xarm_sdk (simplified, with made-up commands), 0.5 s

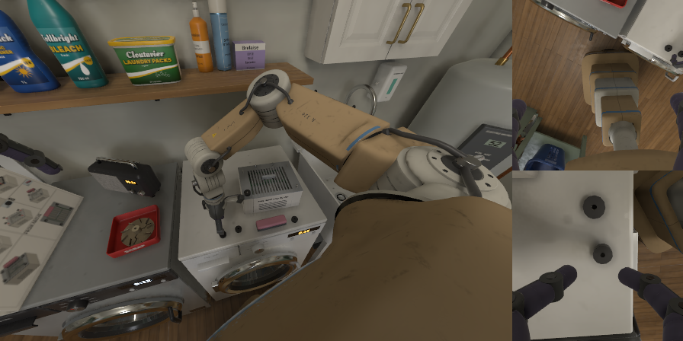R 378 -189 85, 0 0 -100, -80 60 0, 37, tips 0 -27 146, 0 27 146. L 398 96 486, 0 0 -100, 0 -100 0, 126, tips 0 75 146, 0 -74 147. Base. Head -45 44. Camera 75 -59 645, 51 -51 -70, -71 -71 0
right.set_servo_cartesian([378.3, -189.5, 85.1, 179.8, 0.0, -126.9])
right.set_gripper_position(248)
right.move_thumb(0.0, -26.9, 145.6)
right.move_index(0.0, 26.6, 146.4)
left.set_servo_cartesian([398.5, 95.6, 485.7, -179.8, 0.1, 0.0])
left.set_gripper_position(850)
left.move_thumb(0.0, 74.6, 146.0)
left.move_index(0.0, -74.1, 146.5)
base.move(0.0, 0.0, 0.0)
head.move(-44.9, 44.0)

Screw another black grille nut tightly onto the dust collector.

right.set_servo_cartesian([375.9, -176.6, 54.4, 179.6, 0.2, -118.6])
right.set_gripper_position(251)
right.move_thumb(0.0, -26.8, 145.6)
left.set_servo_cartesian([398.3, 95.6, 485.7, -179.8, 0.1, 0.0])
